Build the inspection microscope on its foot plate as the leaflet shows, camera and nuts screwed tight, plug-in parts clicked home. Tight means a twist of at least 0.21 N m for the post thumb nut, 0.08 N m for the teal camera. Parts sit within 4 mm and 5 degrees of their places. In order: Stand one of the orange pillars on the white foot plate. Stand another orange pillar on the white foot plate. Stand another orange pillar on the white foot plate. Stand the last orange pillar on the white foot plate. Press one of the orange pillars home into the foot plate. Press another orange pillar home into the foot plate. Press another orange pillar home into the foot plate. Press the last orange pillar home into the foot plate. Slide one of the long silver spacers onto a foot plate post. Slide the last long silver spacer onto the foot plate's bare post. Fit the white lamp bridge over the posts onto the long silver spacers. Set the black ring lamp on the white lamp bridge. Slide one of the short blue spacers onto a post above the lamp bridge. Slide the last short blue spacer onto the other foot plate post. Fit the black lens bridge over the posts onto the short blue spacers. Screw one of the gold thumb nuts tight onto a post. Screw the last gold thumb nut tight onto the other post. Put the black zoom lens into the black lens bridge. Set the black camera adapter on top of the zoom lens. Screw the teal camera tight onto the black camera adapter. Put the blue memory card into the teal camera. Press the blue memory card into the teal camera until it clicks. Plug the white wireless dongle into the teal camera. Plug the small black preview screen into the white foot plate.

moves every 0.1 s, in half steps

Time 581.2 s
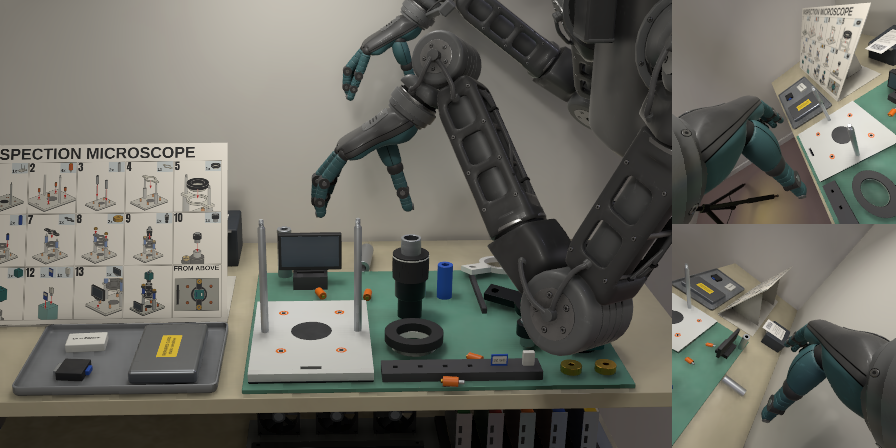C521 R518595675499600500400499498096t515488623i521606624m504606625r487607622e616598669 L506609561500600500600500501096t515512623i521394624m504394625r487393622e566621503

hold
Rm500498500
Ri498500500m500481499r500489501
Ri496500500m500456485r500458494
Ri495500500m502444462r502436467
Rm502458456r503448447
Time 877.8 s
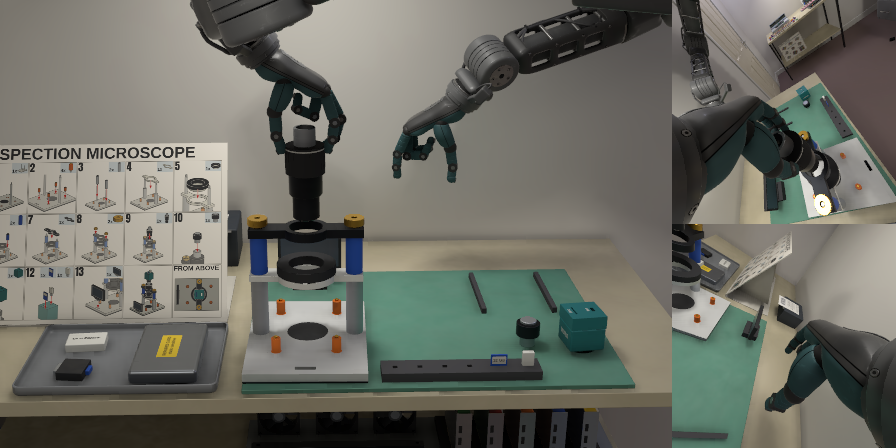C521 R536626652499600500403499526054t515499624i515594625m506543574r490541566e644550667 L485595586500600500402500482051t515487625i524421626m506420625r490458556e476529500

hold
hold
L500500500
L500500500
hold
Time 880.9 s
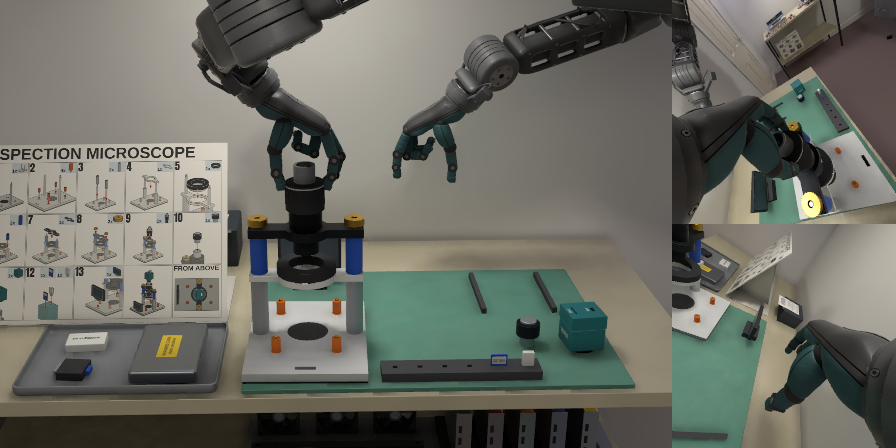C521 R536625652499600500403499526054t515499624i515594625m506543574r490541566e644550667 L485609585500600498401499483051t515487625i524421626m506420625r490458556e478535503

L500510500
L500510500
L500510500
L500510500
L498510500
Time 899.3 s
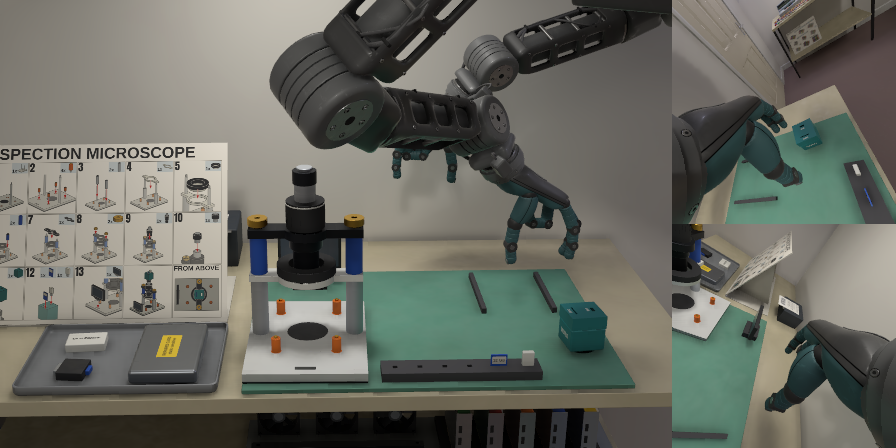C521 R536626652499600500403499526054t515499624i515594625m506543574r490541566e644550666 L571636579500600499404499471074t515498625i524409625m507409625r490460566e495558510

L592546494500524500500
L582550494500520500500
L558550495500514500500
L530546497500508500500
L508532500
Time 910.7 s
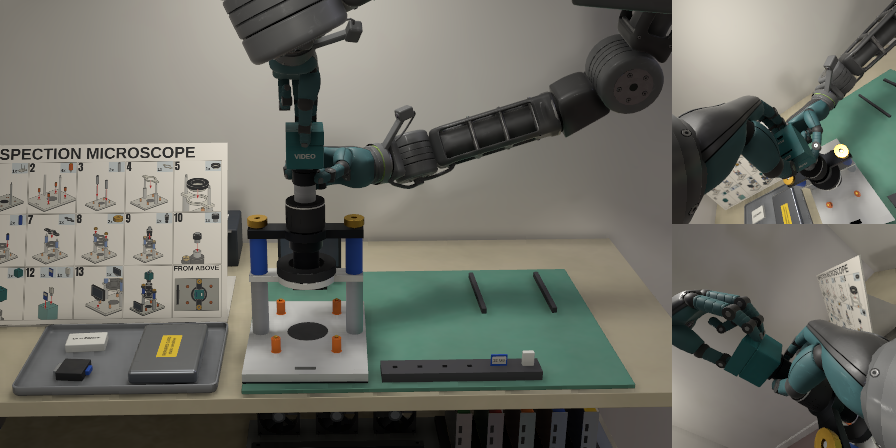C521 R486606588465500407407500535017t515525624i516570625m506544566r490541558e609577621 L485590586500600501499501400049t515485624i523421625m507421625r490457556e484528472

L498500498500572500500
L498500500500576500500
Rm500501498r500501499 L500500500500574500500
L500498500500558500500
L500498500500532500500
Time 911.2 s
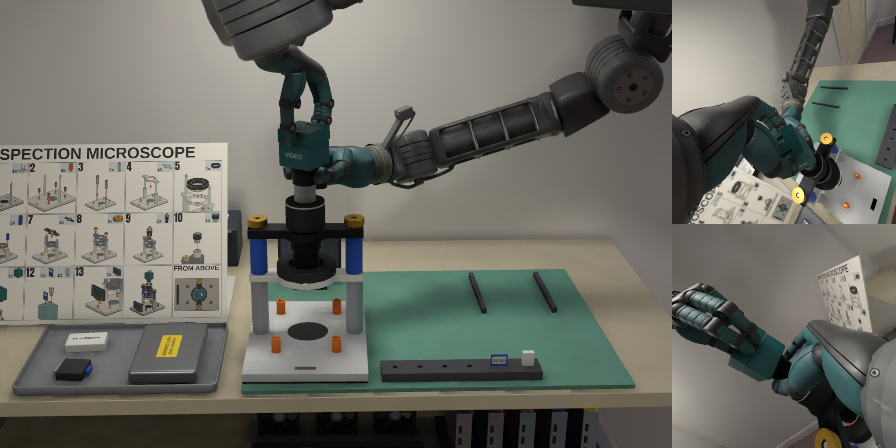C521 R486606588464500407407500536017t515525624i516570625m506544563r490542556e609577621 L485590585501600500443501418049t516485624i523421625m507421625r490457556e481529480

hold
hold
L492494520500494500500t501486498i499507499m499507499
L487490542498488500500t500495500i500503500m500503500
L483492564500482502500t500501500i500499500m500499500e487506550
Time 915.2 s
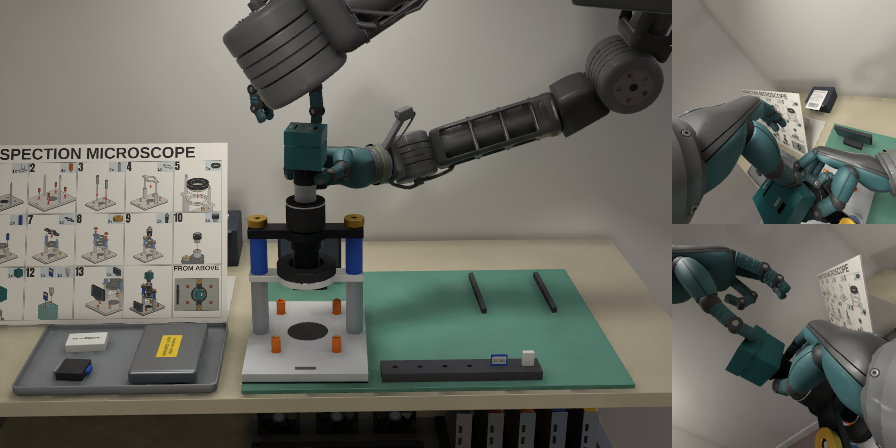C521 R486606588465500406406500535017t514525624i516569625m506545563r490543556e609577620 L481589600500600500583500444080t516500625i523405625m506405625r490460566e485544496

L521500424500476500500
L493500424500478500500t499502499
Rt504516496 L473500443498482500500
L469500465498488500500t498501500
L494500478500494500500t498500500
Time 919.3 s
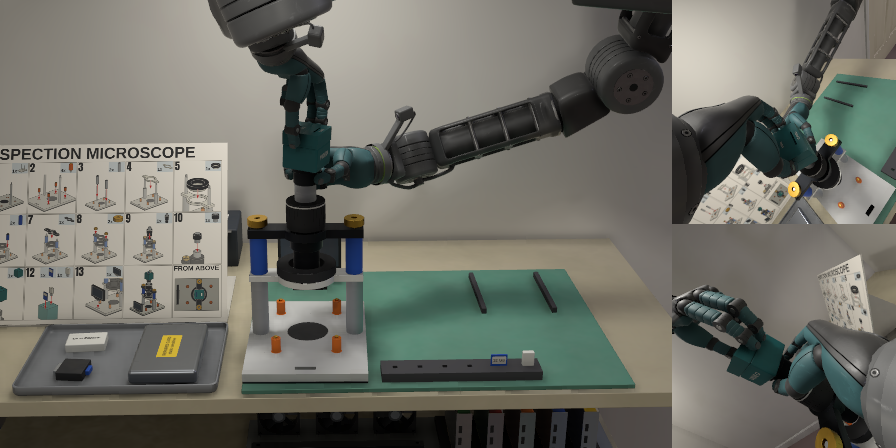C521 R486606587465500406406500535017t514525624i516569625m506545563r490543556e609577620 L485591585500600500463500407049t515484624i524420625m506421625r490457556e481526477

L500500498498562498500
L500500498498560500500
L498500498498560500500
Rt505517495 L498500498498560500500e487506550
L498500498498560500500t503480496
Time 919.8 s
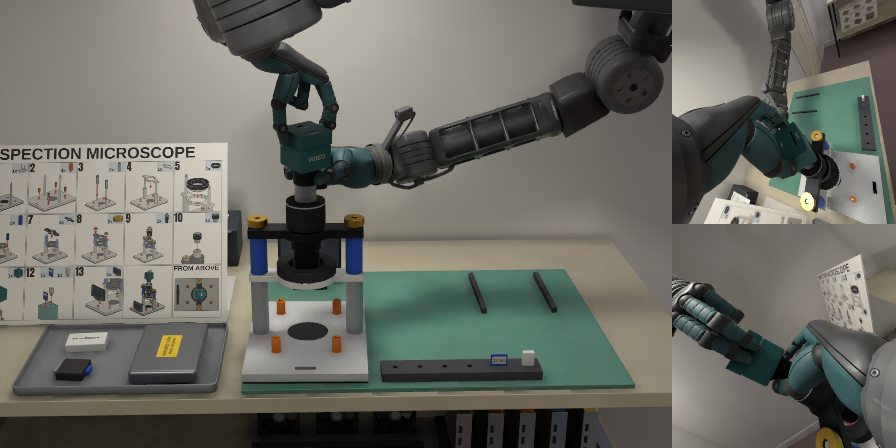C521 R486606587465500406406500535017t514525624i516569625m506545563r490543556e609577620 L485591585501600500421500439049t514484624i524420625m506421625r490457556e478529488

L498500498498560502500
L498500498498560502500
L498500498498558502500
L498500498500550500500
R500500500 L500500500500496500500
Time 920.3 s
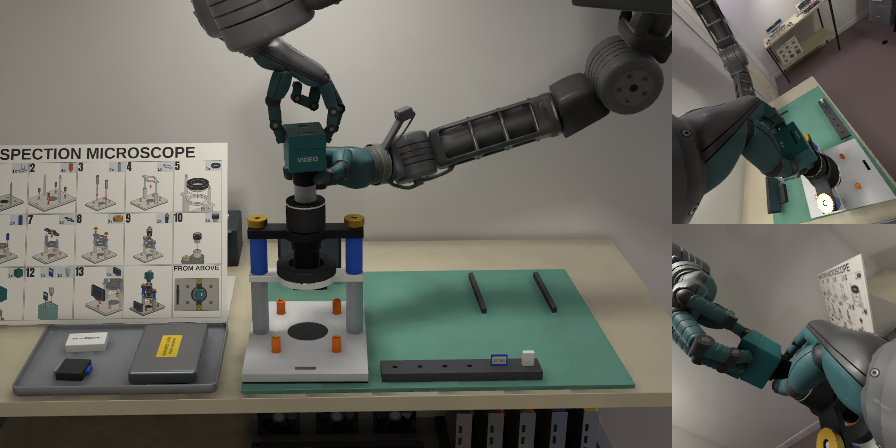C521 R486606587464500407407500536017t515525624i516569625m506545563r490543556e609577620 L485591585501600500401500490049t516484624i523420626m506421625r490457556e477531501

hold
hold
hold
hold
L498500496498506502500
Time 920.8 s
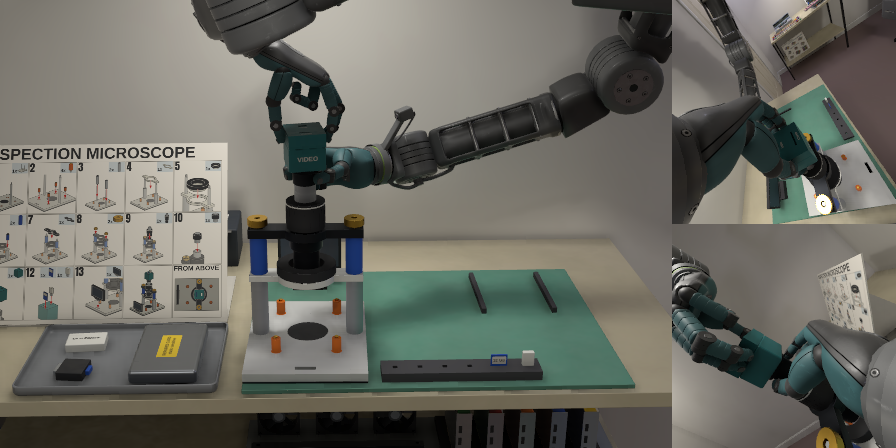C521 R486606587465500406406500535016t515525624i516569625m506545563r490543556e609577620 L485591585501600500402500480049t514485624i524421626m506421625r490457556e477531499

L496500496498518502500
L496500498498536502500
L498500498500548502500
R500500500 L500500500500498500500
L500500500
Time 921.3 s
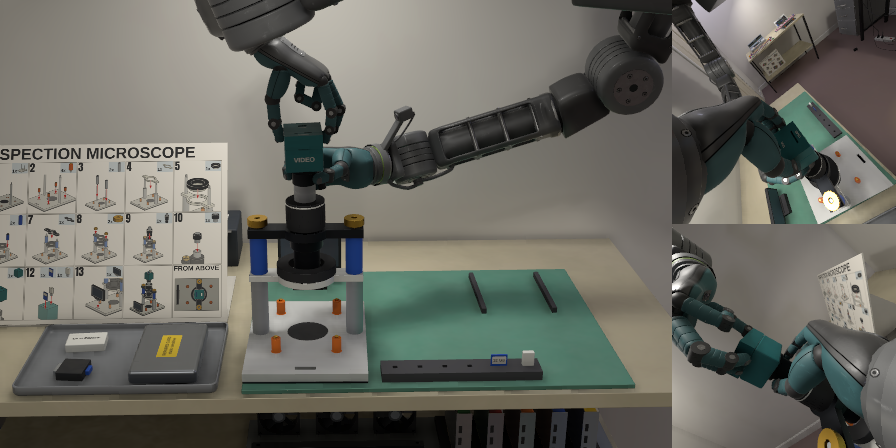C521 R486606587464500407407500536017t516525624i516569625m506545563r490543556e609577620 L485591585500600499400500504049t518485624i523420626m506422625r490457556e477531503

hold
hold
hold
L498500496500506502500
L498500498500514502500
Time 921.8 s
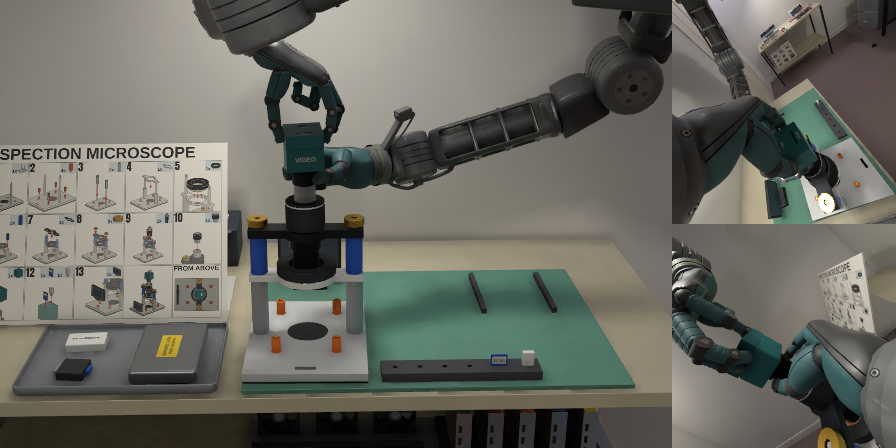C521 R486606586464500407407500536017t516525624i516569625m506545563r490543556e609577620 L484591585500600499400500493049t516485624i524421626m506422625r490457556e477531502

L498500498500530502500
L498500500500544500500t499479496
L498500500498552500500
R500500502 L500500500500484500500t496479496m500509498
hold
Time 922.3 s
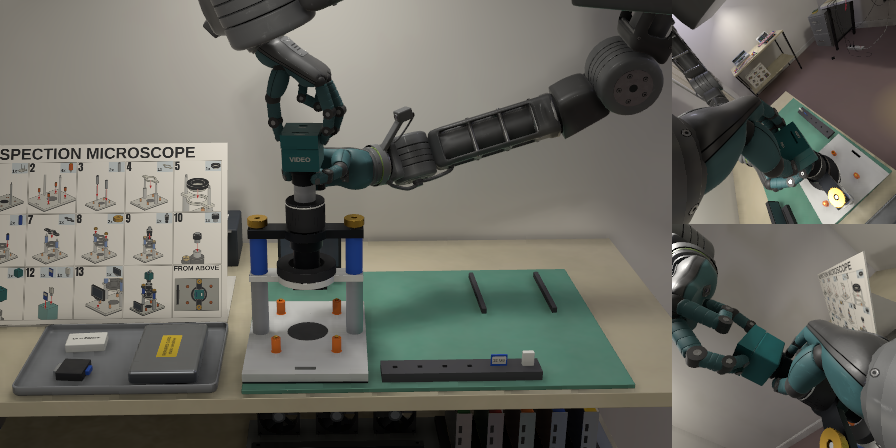C521 R485606586464500407407500536015t516527624i516568625m506545563r490543556e609577619 L485591586500600500401500514049t516485624i523421626m506422625r490457556e477532507

hold
Lt504480496m500511497
hold
Rt503514496
Lt505480497
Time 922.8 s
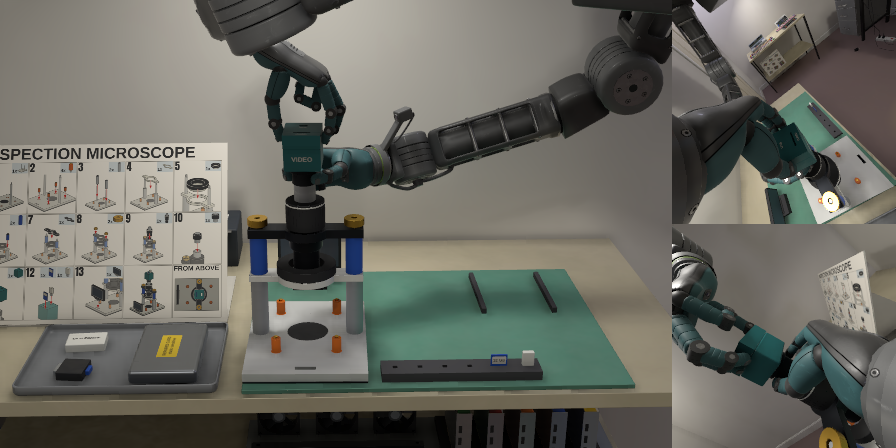C521 R485606586465500406406500535015t516527624i516569625m506545563r490543556e609577620 L485591585500600500400500503049t512485624i524421626m506421625r490457556e477532504

hold
L498500500498498502500
L498500500498502502500
L498500500498512502500
L498500498500518500500
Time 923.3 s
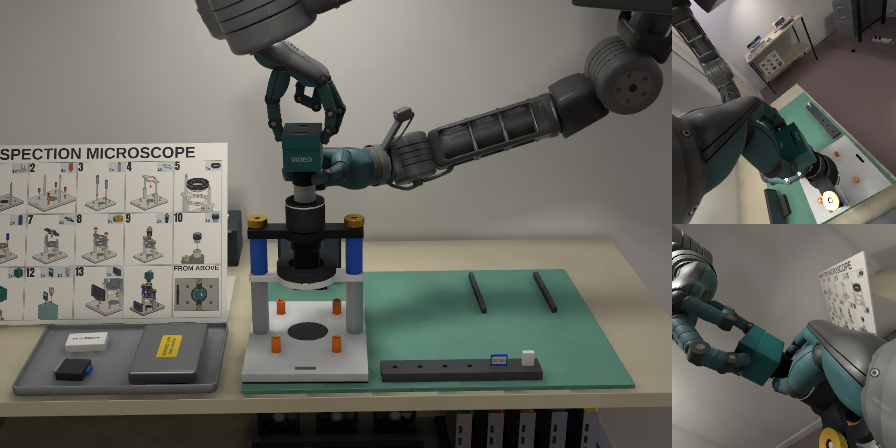C521 R485606586465500406406500535015t516527623i516569625m506545563r490543556e609577620 L485591585500600499400500505049t514485624i524421626m506421625r490457556e477532506

L498500500500518500500
L498500498500514500500
hold
hold
L498500498500508502500
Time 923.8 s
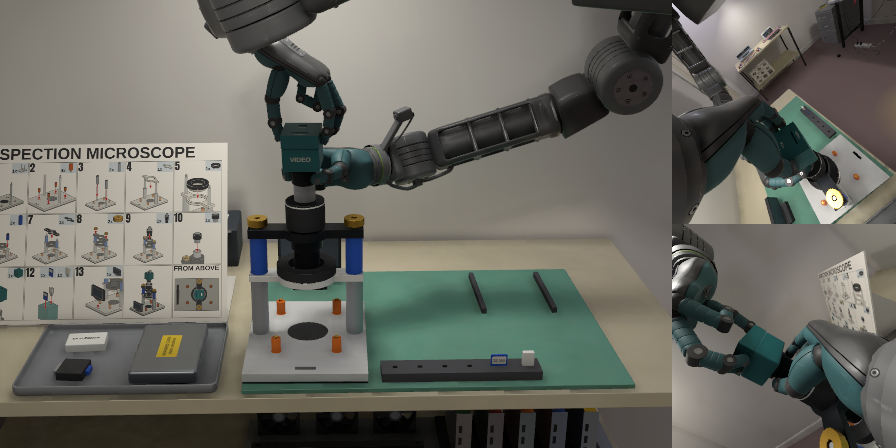C521 R485606586464500407407500536015t516527624i516569625m506545563r490543556e609577620 L484591585500600499401500516049t516485624i523421626m506422625r490457556e477532508

L498500500500516502500
L498500500498522500500
L498500498498524500500t499479496m500509499e498494518
L498500498500522502500
L498500498500518502500t497479496
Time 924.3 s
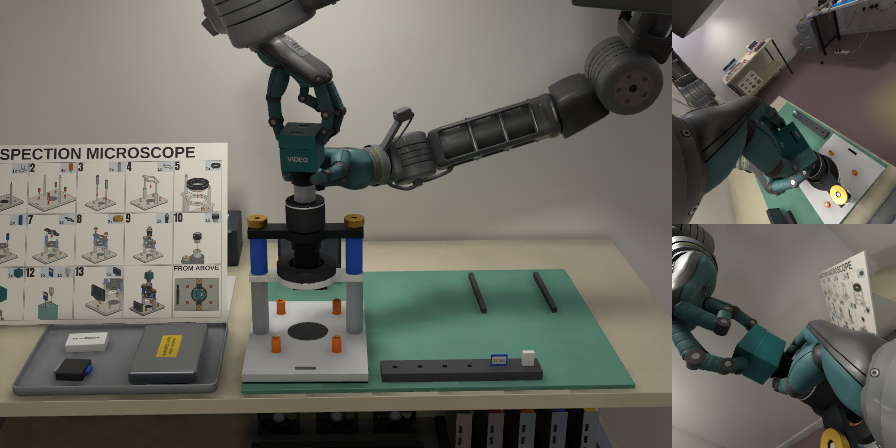C521 R485606585464500407407500536014t516527624i516568625m506545563r490543556e609577619 L484591585499600499405500532049t517485624i523420626m506422625r490457556e477531512

L498500498500512500500
hold
hold
hold
R500500500
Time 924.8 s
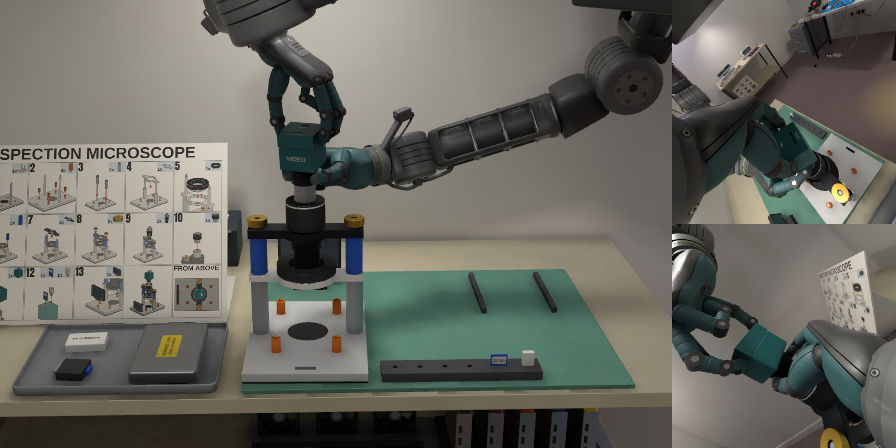C521 R485606586464500407407500536014t516527624i516568625m506545563r490543556e609577620 L484591585500600499407500537049t515485624i523420626m506421626r490457556e477531513

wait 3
R500500500
hold
hold
Rt501513497
Rt501512497
Rt501506499i501494499
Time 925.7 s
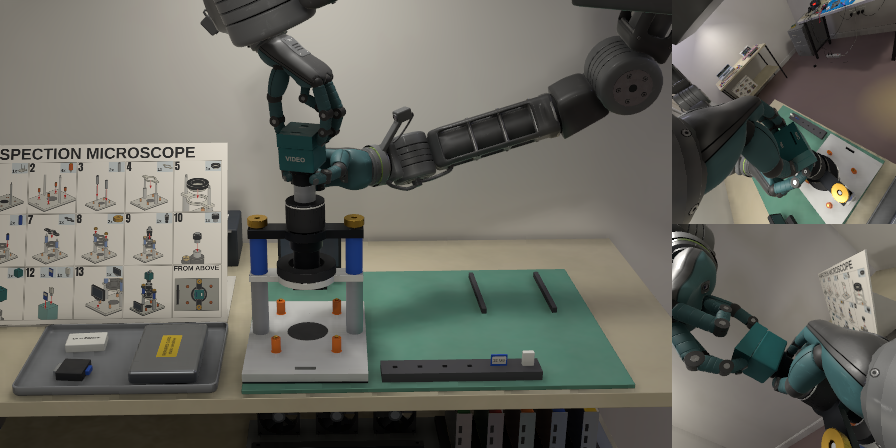C521 R485606585464500407407500536013t516528624i516567625m506545563r490543556e609577619 L484591585500600499407500537049t514485624i523421626m506421626r490457556e477531513

Rt501500500i500501500
Rt500498500i500502500
Rt500496500i500504500
Rt500488500i500511500m500499503r500499502
Rt500488500i500512500m500499507r500499504
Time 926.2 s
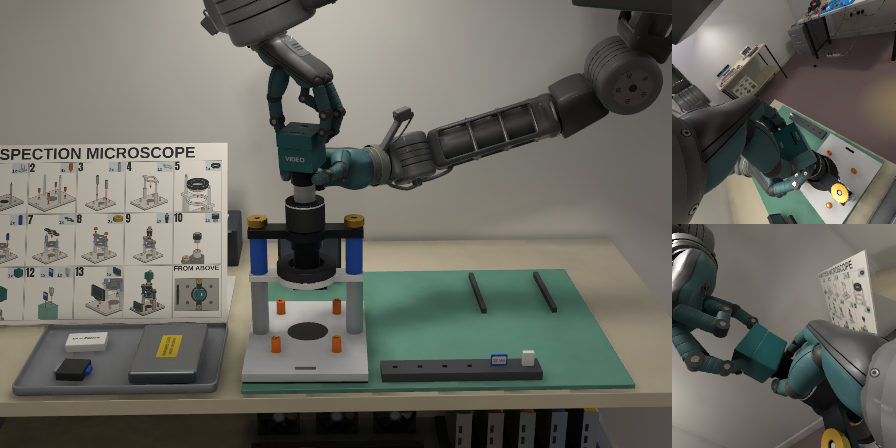C521 R485606585464500407407500536021t516523624i516573625m506544563r490542556e609577619 L484591585500600499407500537049t514485624i524421626m506421626r490457556e477531513

Rt499491500i499507500m500499509r500498510
Rr500499509 Lt502480496
Rm500500505r500500508
Rr500500506
Rr500500505 L500500500500486502500
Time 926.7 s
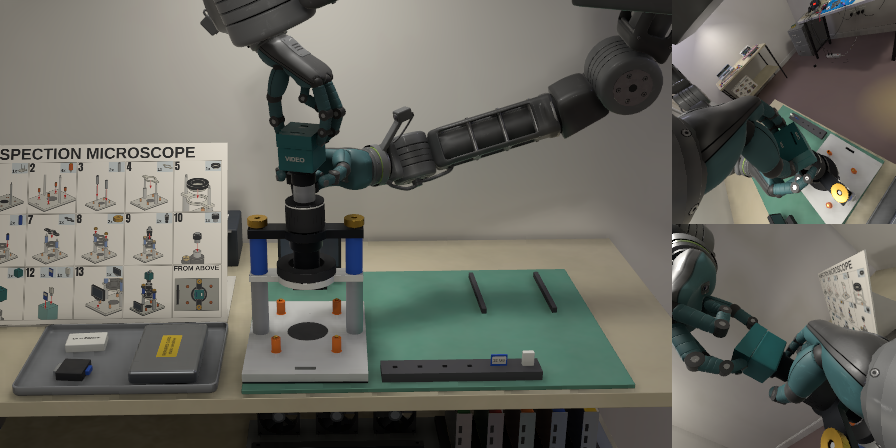C521 R485606585464500407407500536033t515513624i515580625m506543573r490541568e609577619 L484591585500600499407500537049t514485624i524421626m506421626r490457556e477531513

Rm500501502 L500500500500464502500
Rr499500502 L500500498500452500500
Rr499501500 L500500498500450500500
Rm500500501r500500499 L500500500500462500500
Rr500500498 Lt503480496
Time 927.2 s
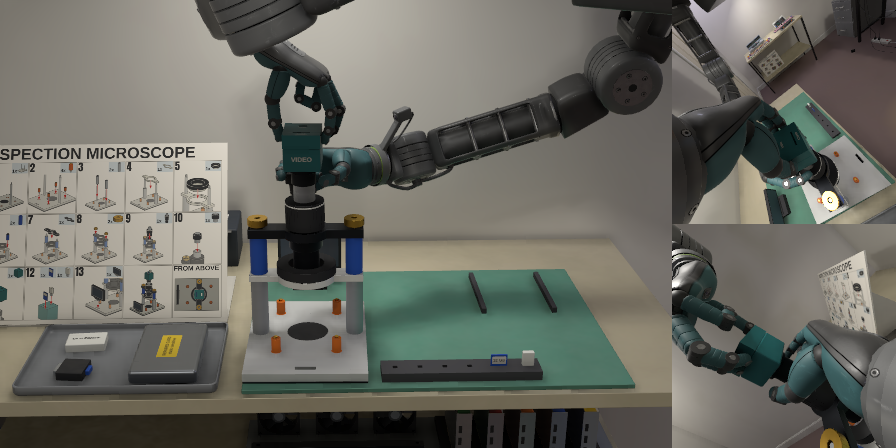C521 R485606586465500407407500535034t515513624i515580625m506544574r489541570e609577620 L484591585500600498400500503049t514485624i524421626m506421626r490457556e477532505

Rr500499498
Rm500499501r500500499
Rr500500499
Rr501500498
hold
Rr501500497
hold
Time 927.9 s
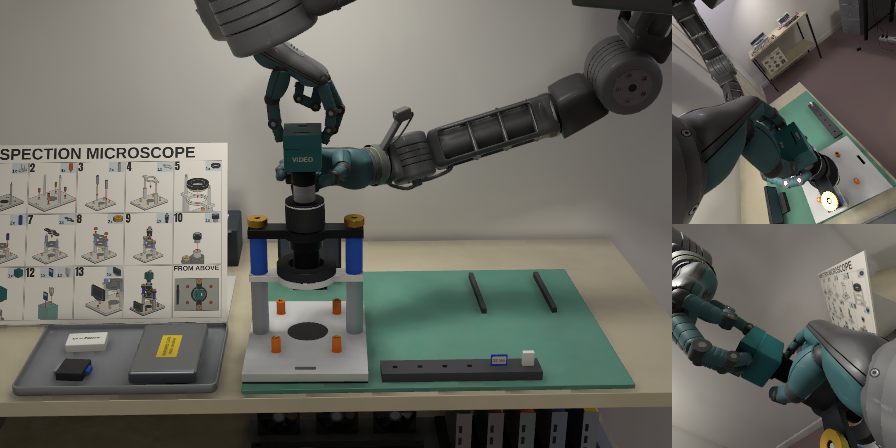C521 R485606586465500406406500535033t515513624i515580625m506543575r490540567e608577619 L484591585500600499400500501049t515485624i524421626m506421626r490457556e477533504

R506500514m500500499
R517500542
R521500560
R519500556r499500501
R511498534 L498500498
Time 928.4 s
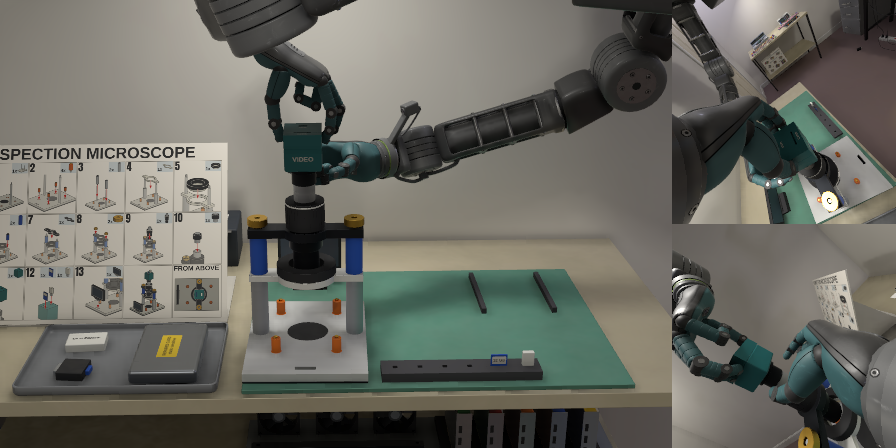C521 R489606596464500407407500536033t515513624i515580625m506543574r490540566e612577624 L485591585500600499400500501049t515485624i524421626m506421626r490457556e477533504

hold
hold
R500500500
hold
Rt500499501i500502501m500500502
Rt500493502i502509502m499502514
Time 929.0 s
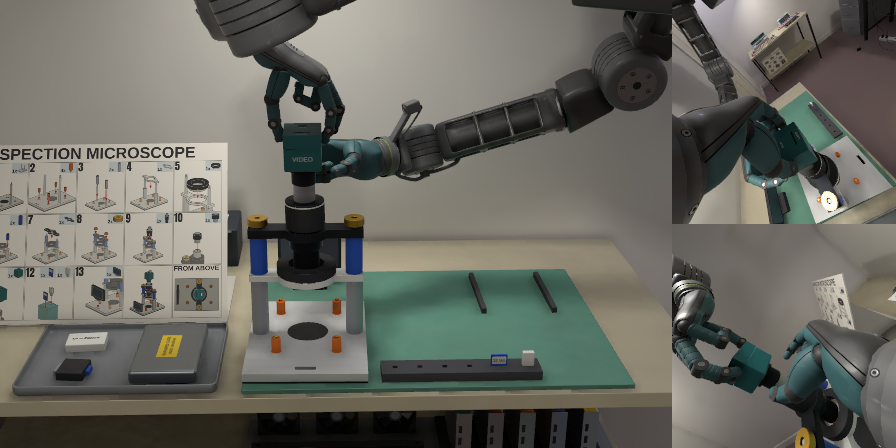C521 R489606597465500406406500535034t515513624i515581625m506543574r490540566e612577625 L484591585500600499400500501049t515485624i524421626m506421626r490457556e477532504

Rt500484501i505514501m499513534
Rt500479499i506520499m499542547
Rt500482497i506515498m501554536 Lt503480496
Ri505511498m501550517
Rm501528502
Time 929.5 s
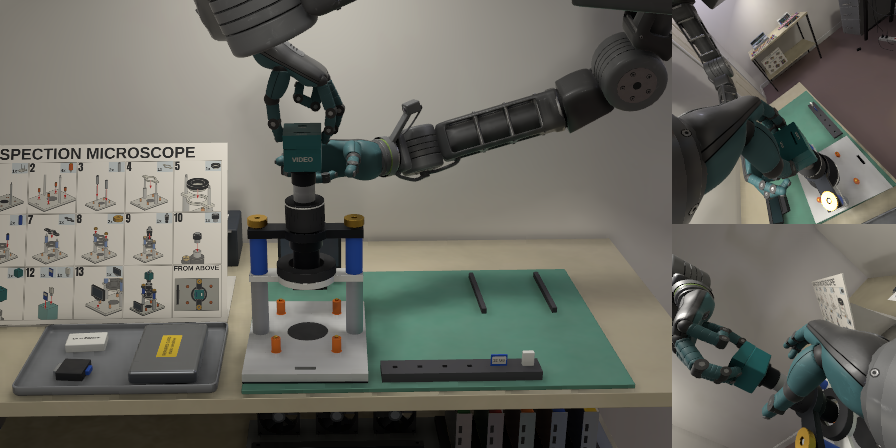C521 R489606597465500406406500535094t515490623i522604625m506595626r490540566e612577625 L484591585500600499400500501049t515485624i524421626m506421626r490457556e477532504

hold
Rt500499500
hold
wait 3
R502500500502500500500t500502501i500499500m500498500 Lt503481497
R512504502508496504500t500517501i500488501m500488500 Lt501491499i499505499m500505499
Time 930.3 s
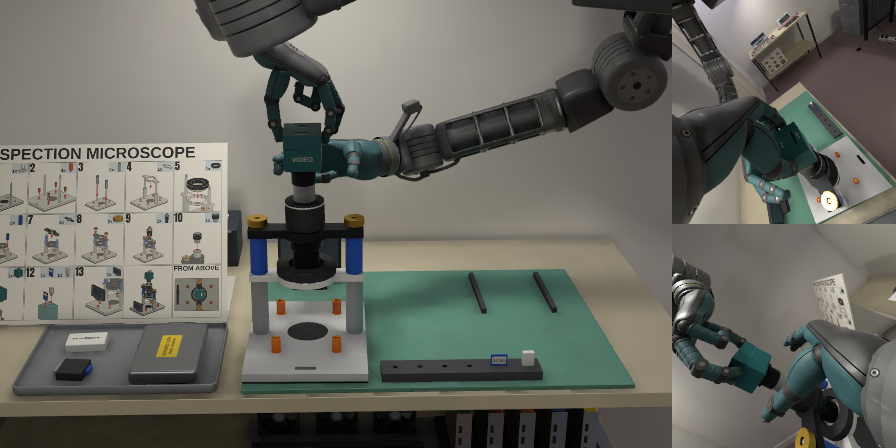C521 R489606597465501407407500535096t515488623i524606624m506606625r490540566e613577625 L484591585500600499400500501049t515485624i524421626m506421626r490457556e477532504

R524510504516492506500i500486501m500488500 Lt500501500i500499500m500499500
R536516507524488510500t500513500i500487500m500488500 Lt500502500i500497500m500497500
R544518507530486511500t501505500i500488500m500488500 L500498500t500504500i500496500m500496500
R550520507534484511500t500507499i500488500m500488500e531494535 Lt500508500i500492500m500492500r500501503
R550520507534482511500t500501498i500487500m500488500 L500494500m500494500r500502506
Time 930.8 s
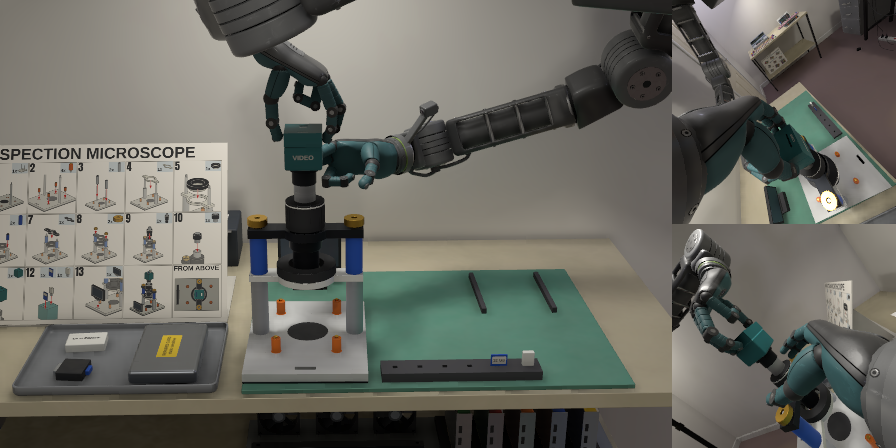C521 R499611598473519405404486524064t515506625i524584625m506586625r490540566e618576630 L484591585500600499400500501058t515489624i524416626m506416626r490457556e477532504

R550518509534482511500t500508499i500488500m500488500 L500478500t500504500i500497500r500503507
R550518507532482511500t500510500i500488500m500488500 L498456498500498500500i500501500m500500499r500501506
R552520507532482513500t500511500i500488500m500488500 L494446492500490500500r500501504
R550520507532482513500t500511500i500489500m500488500 L486450486500482500500r500500503
R550520507532482513500t500510500i500495500m500495500 L478470476500472500500e497478456
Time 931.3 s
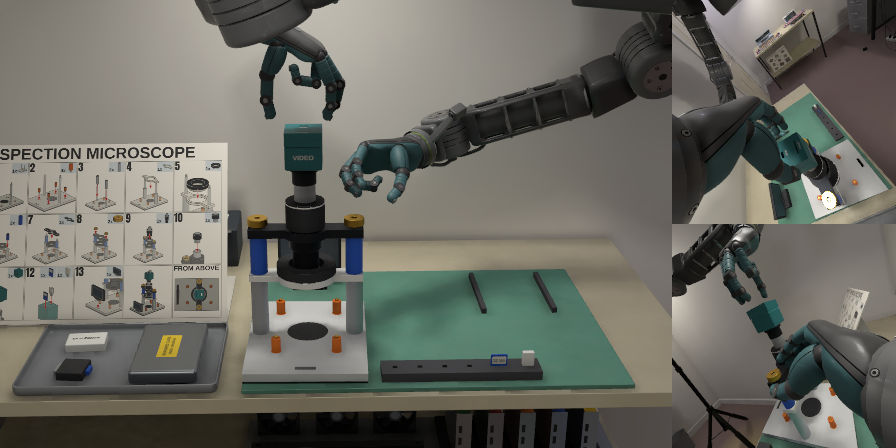C521 R513617600484544412404471503033t515519625i524566625m506568625r490540566e626574637 L483581584499600499400499495065t515494624i524413626m506413625r490460565e476529501

R550520507532480513500t500511500i500496500m500495500 L471488471500464500500
R552520507530480515500t500501500m500499500 L471498467500462500500
R552520505530478515500t501505499i499495499m500494499r500500499 L471502467500462500500
R552520503530478515500t500502500i500499500m500499500r501500500 L471502469500462500500
R550520501530478515500t501510498i499497499m500497499r500500498e526488523 L469500469500462500500
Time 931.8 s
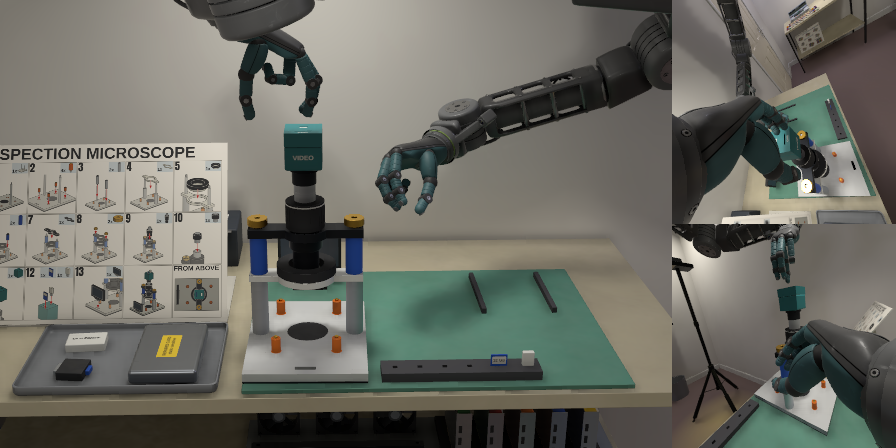C521 R526623602492566425411462476018t515528624i523560625m506561625r490540566e634572643 L476580576500600498407499463065t515494624i524413626m506413625r490460566e478525487

R548522497528478515500t500503500i500502500m500501500r500500501e526488521 L469500469500462500500
R546522493528478515500t500504499i500499499m500498499r500500499 L471500469500462500500
R542522483526478517500t499499501i500503501m500501501r500500501 L471500469500462500500
R540522475526476517500 L471500467500462500500
R537522469526476517500i500502501 L469500467500462500500
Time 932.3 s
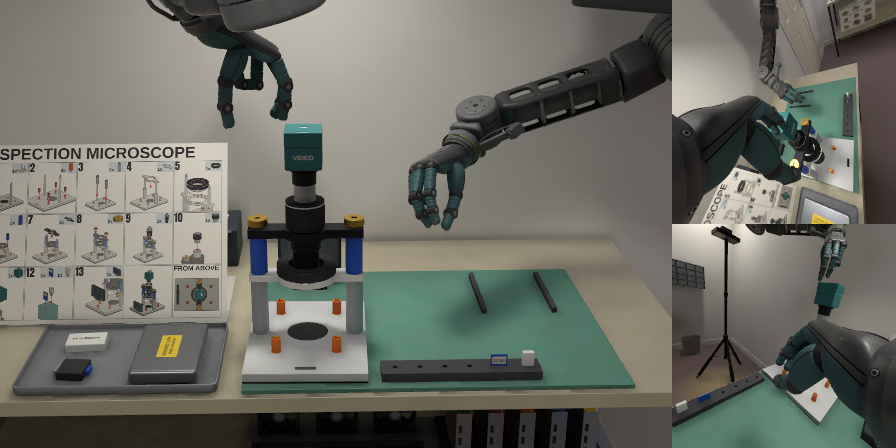C521 R538629600494582443424459450015t515532624i523562625m506561625r490540566e640570646 L468580567500600498425499434065t515494624i524413626m506413625r490460566e481521474

R533520463526476517500t500499500 L469500469502462500500
R531522455524476518500 L471504471502462500500
R529524451524474518500 L473508469500462500500
R527524451524474518500 L475510472500462500500
R527522451524474518500 L475514474500460500500
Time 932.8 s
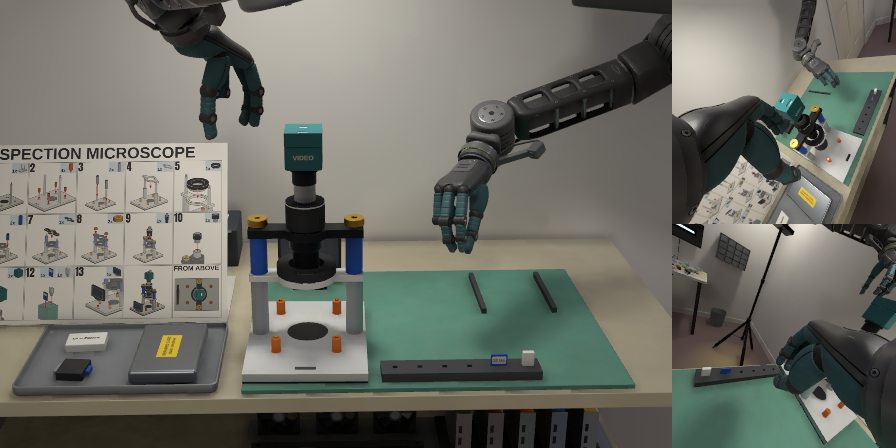C521 R545635590491592461444463426016t515531624i523562626m506562626r490540566e642570645 L461581559500600499451499413065t515494624i524413626m506413625r490460566e486516463

R529522449524474518500 L478518476500462500500
R529524449522474520500 L480524476500462500500
R529524449522474520500 L482528478500462500500
R529524449522474520500 L484534480500462500500
R529524449520474520500 L484534484500462502500
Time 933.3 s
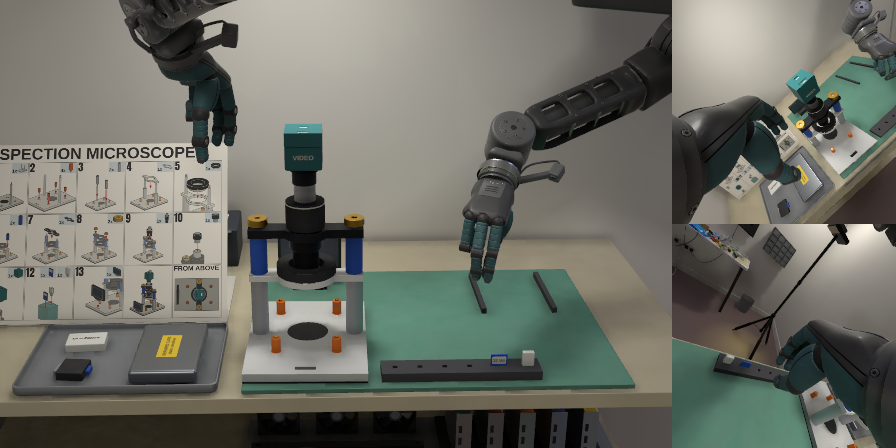C521 R552642577482596478469473409016t515531624i523562626m506562626r490540566e643571643 L455587554501600499484499401065t515494624i524413626m506413625r490460566e490512457

R529524449520472520500 L484536484500462502500
R531524449520472520500 L484536482500462500500
R529526449520472520500 L486538482500462500500
R527530453518474518500 L484536484500462500500
R519534458516476516500 L486536482500462500500
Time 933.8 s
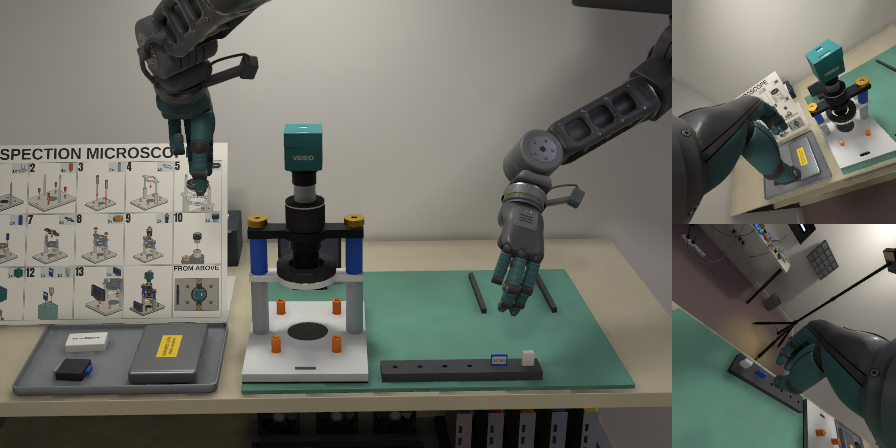C521 R559648566471595488493485401016t515531624i523562626m506562626r490540566e642573638 L452595550501600499514499401065t515494624i524413626m506413625r490460566e492510454

R507538472510484510500 L484534484500462502500
R496536486504494504500 L486532486500466502500
R492524498 L490524490500474500500
R496510500 L494516494502482500500
R500502500500500500500 L496508496500490500500
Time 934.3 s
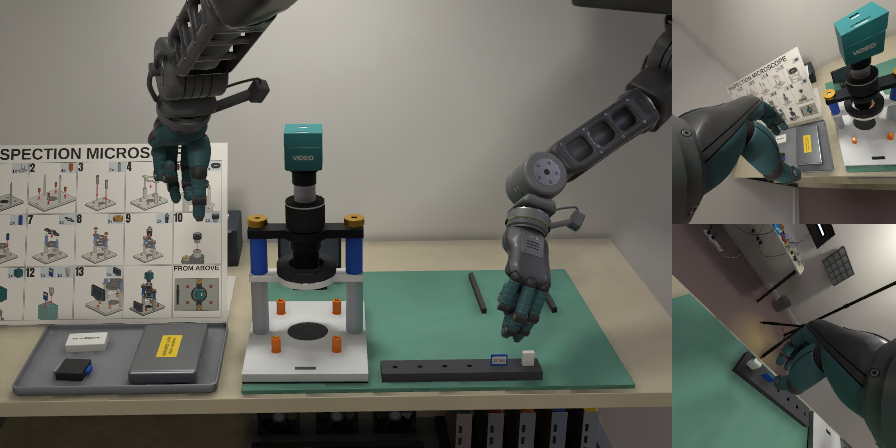C521 R559655561466594491503492400016t515531624i523562626m506562626r490540566e639575635 L448603546501600500542500409065t515494624i524413626m506413625r490460566e492511454

R500502500 L498504498
hold
hold
hold
R496514500500498500500
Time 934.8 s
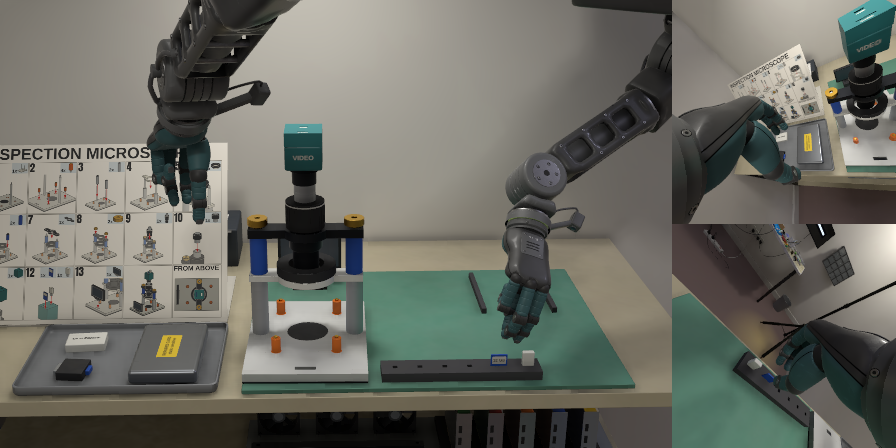C521 R559656561466594491503492400016t515531624i523562626m506562626r490540566e639575635 L448604546500600500543499410065t515494624i524413626m506413625r490460566e492511454

R492528498500496500500
R488536496500496500500
R488534494
R490530496500498500500
R490524496
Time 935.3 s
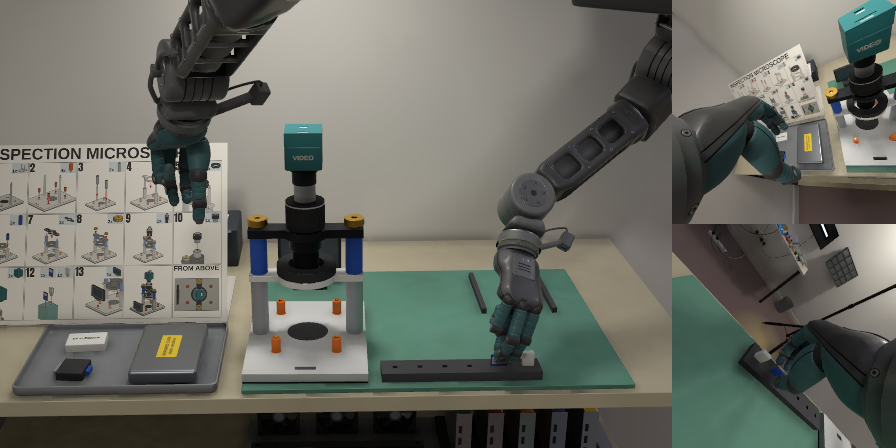C521 R556664560467594490506492401016t515531624i523562626m506562626r490540566e634577632 L448604546500600500543499410065t515494624i524413626m506413625r490460566e492511454

R494514498
hold
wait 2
Rt500505500i500494500m500495500
hold
Ri500494500m500494500
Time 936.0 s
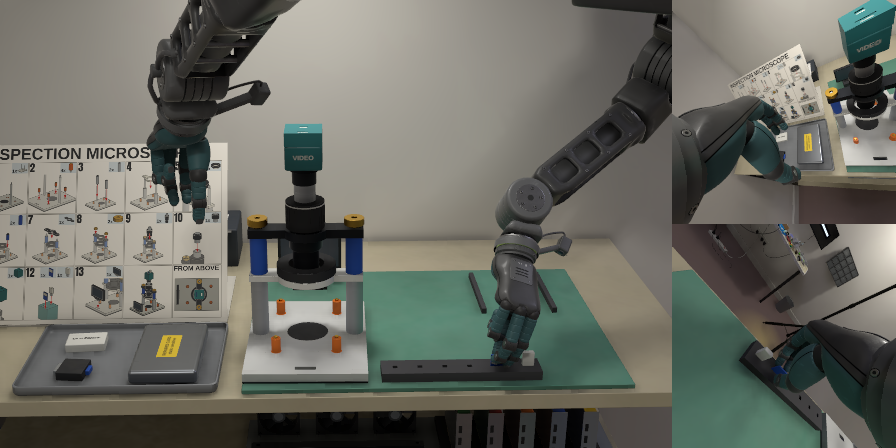C521 R556665560466594490506492401009t515534624i524559626m506558626r490540566e632577631 L448604546500600500543499410065t515494624i524413626m506413625r490460566e492511454

Rt500504500i500494500m500494500
Rt500504500i500494500m500494500
Rt500504500i500494499
R500502502t500504500i500498499m500499499
Rt500501500i499497499m500498499
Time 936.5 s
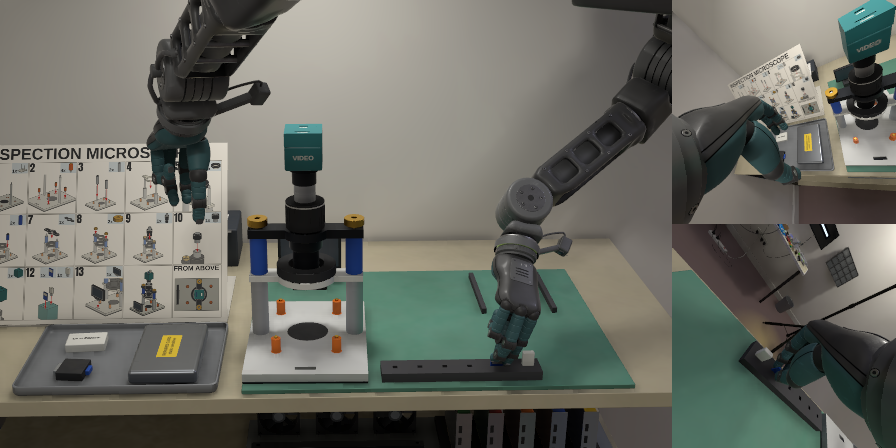C521 R556665560466594490506491401000t515539625i524554626m506553626r490540566e632577631 L448604546500600500543499410065t515494624i524413626m506413625r490460566e492511454

R500498502t500505498i499495498m500496498r500500499
R500482502t501509496i498492497m500493497r500500497
R496462502t501511496i498491497
R484442498i498493498r500500497
R468432489r500500497
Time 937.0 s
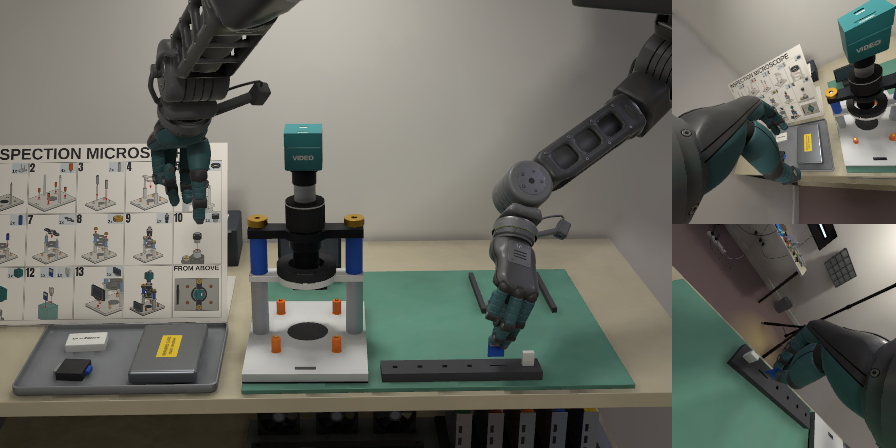C521 R554657560466594490506492401000t515539624i524551626m507551625r490540563e633577633 L448604546501600500543499410065t515494624i524413626m506413625r490460566e492511454

R450424481500502500500
R436422477r500500497
R428418475500502500500
R426418475r500501497
R428418475
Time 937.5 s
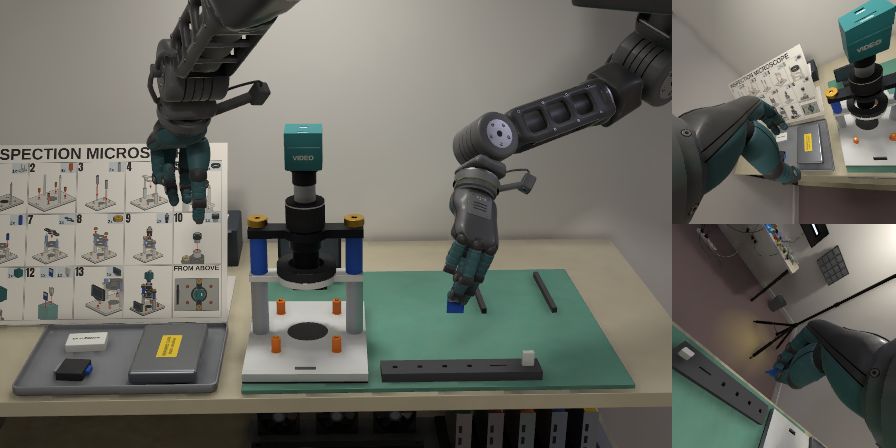C521 R539638555466594491504492400000t515539624i524551626m507551625r490541559e623577632 L448604546500600500543499410065t515494624i524413626m506413625r490460566e492511454

R427420473500502500500
R428418477t502512496r500501498
R428418481
R428418491500502500500
R428418501
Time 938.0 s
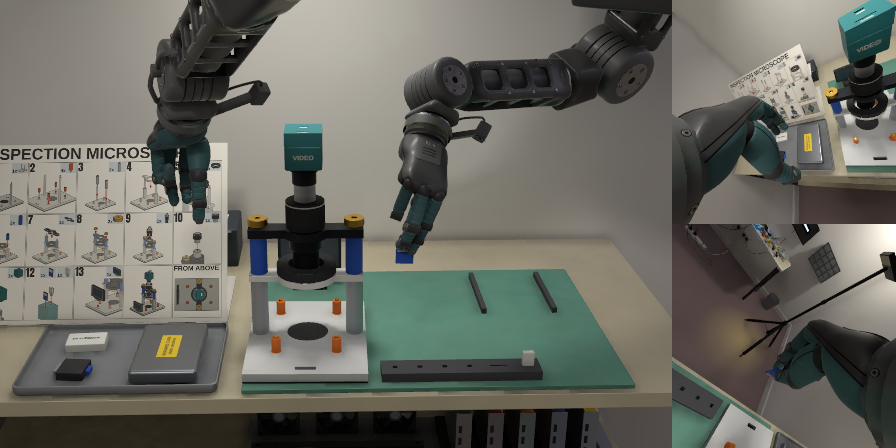C521 R519615550466594491503492400000t515539624i524551626m507551625r490542556e606574628 L448604546500600500543499410065t515494624i524413626m506413625r490460566e492511454

R430418515
R433420529500502500500
R437424545
R441426557
R445430567500502502500
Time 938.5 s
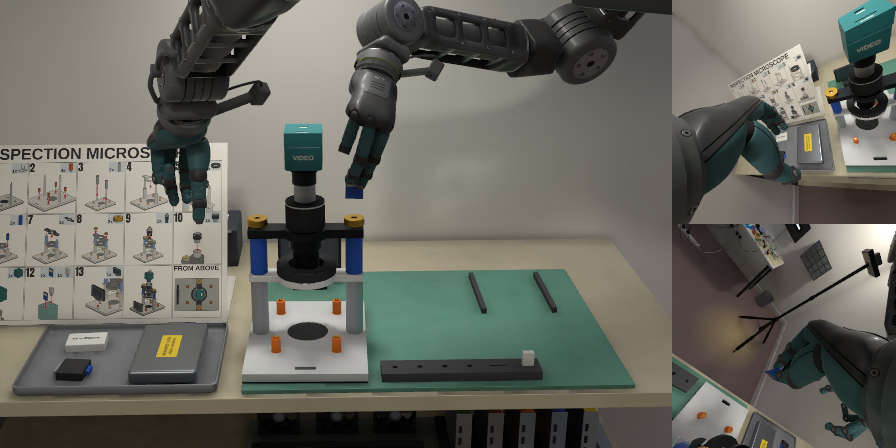C521 R502595560466594492502492400000t515539624i524551626m507551625r490542556e592567630 L448604546500600500543499410065t515494624i524413626m506413625r490460566e492511454

R447434571
R449436573500502500500
R449434573
R451438569500502500500
R455446563
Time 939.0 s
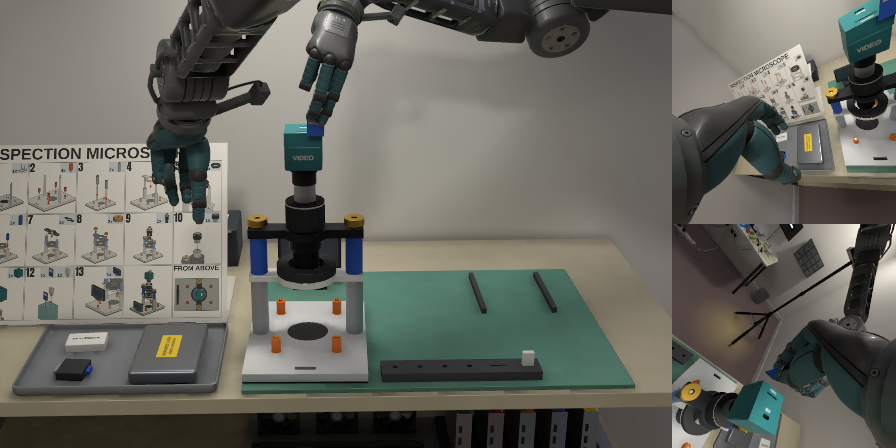C521 R491580576466594492500492400000t515539624i524551626m507551625r490542556e584557637 L448604546500600500543500410065t515494624i524413626m506413625r490460566e492511454

R469474545
R483500526
R494512510
hold
hold
hold
